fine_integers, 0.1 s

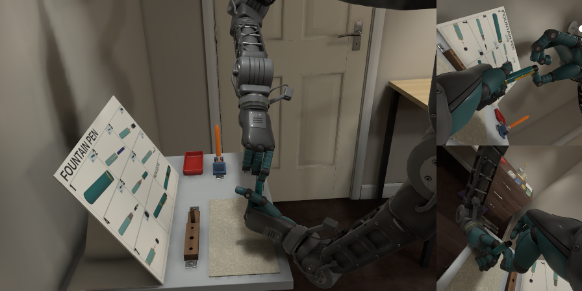R 230 -9 158, 15 8 -99, -4 100 7, 13, tips 17 27 106, 17 67 108, 6 43 74, -10 40 66. L 229 -63 100, 10 -95 31, -98 -14 -11, 0, tips 54 -100 78, 23 -46 56, 5 -44 52, -12 -42 47. Base. Camera 309 643 559, 0 -90 -44, -100 3 -6
23045,-862,15847,-475,29896,1127,1292,1687,2700,10636,1726,6664,10778,649,4321,7424,-981,4048,6597,22906,-6302,10031,10026,-10082,15273,0,5392,-9989,7789,2265,-4553,5585,533,-4419,5170,-1221,-4237,4699,0,0,0

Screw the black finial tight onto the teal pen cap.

23028,-873,15844,-479,30003,1028,1310,1683,2720,10634,1715,6729,10780,648,4327,7440,-983,4047,6607,22954,-6305,10041,10025,-10092,15271,0,5392,-9980,7797,2273,-4905,5526,514,-4889,5208,-1254,-4518,4589,0,14,1
